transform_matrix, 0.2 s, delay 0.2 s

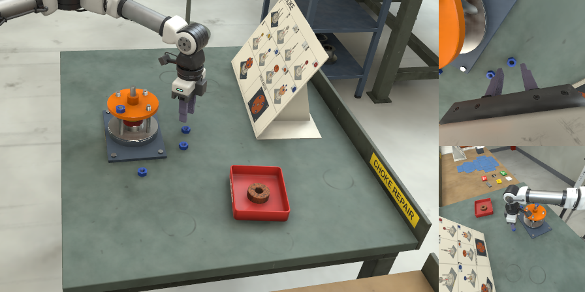R 817 -155 62, 0 0 -100, 74 67 0, 36. Base. Camera 323 -1219 896, 39 68 -62, 90 -43 10
matrix: -0.674 0.738 0.001 0.817 0.738 0.674 -0.004 -0.155 -0.003 -0.002 -1.000 0.062; gripper: 0.036
base: 0.000 0.000 0.000

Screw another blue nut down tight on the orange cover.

matrix: -0.671 0.742 -0.001 0.816 0.742 0.671 -0.004 -0.157 -0.002 -0.003 -1.000 0.048
